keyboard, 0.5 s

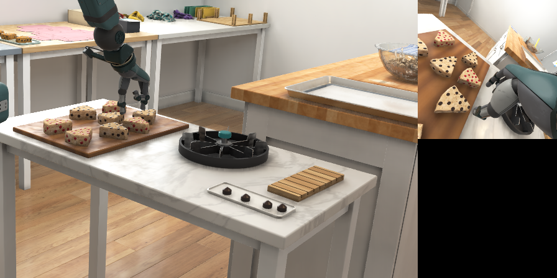R -170 431 1618, -3 100 4, 64 -1 76, 39, tips 15 10 124, 15 84 126, 6 44 74. Base. Camera 534, 2 30 95, 100 -8 0

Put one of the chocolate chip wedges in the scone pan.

> a42 f22 w5 k1 q7 l1
